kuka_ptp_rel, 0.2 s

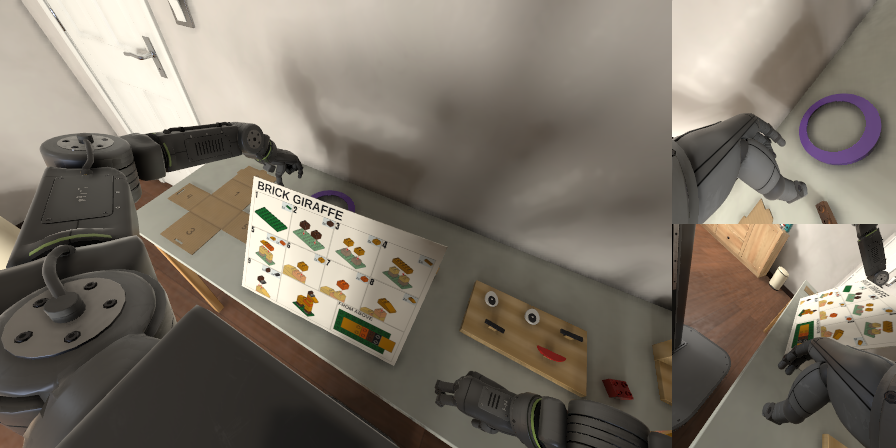R joints 91 60 -137 139 -133 24 -173, 264 -121 847, -1 0 -100, 7 100 0, 47, tips 13 9 104, 20 68 105, 5 69 105, -9 34 55, -18 32 50. L joints 74 70 -93 74 102 -35 -20, 562 463 885, -1 0 -100, -96 27 1, 36, tips 13 -6 104, 13 -72 106, 5 -37 63, -8 -34 56, -18 -33 51. Torso joints 738. Base. Head 31 50. Camera 119 41 1403, 55 33 -77, 52 -86 0

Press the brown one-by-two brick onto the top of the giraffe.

R: PTP_REL {A1 0.05, A2 -0.05, A3 -0.04, A4 -0.07, A5 0.10, A6 -0.07, A7 -0.05}
L: PTP_REL {A1 -7.28, A2 -0.03, A3 3.31, A4 -4.81, A5 10.38, A6 1.30, A7 -14.36}
